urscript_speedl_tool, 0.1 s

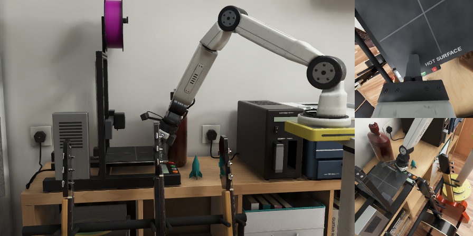R -78 305 1221, -43 90 10, 24 0 97, 0. Camera 406, 0 15 99, 100 0 0

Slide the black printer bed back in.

speedl(in_tool([0.051, -0.024, 0.024, 0.00, 0.00, 0.00]), a=5)
rq_move(255)
